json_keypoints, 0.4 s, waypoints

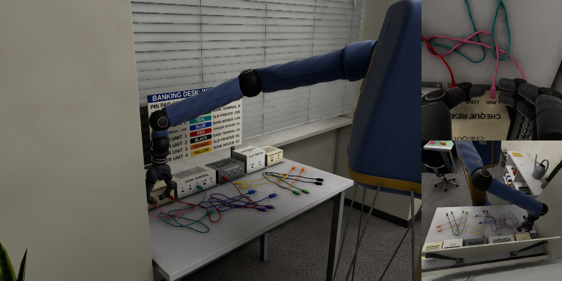R 928 26 55, 12 2 -99, 38 92 6, 23, tips 0 -23 159, 15 21 161, -15 24 161. Camera 117 1081 721, 44 -85 -29, -89 -45 -2
{"arm": {"points": [913.7, 23.6, 174.0, 919.5, 6.3, 53.5, 935.7, 45.7, 56.2], "thumb": [0.0, -22.8, 158.6], "index": [15.2, 21.3, 160.5], "middle": [-15.2, 23.5, 160.5]}}

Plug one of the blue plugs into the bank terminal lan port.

{"arm": {"points": [812.5, -81.9, 220.6, 808.6, -100.7, 100.0, 843.1, -71.7, 102.8], "thumb": [0.0, -24.4, 158.6], "index": [15.2, 23.4, 160.5], "middle": [-15.2, 22.7, 159.5]}}
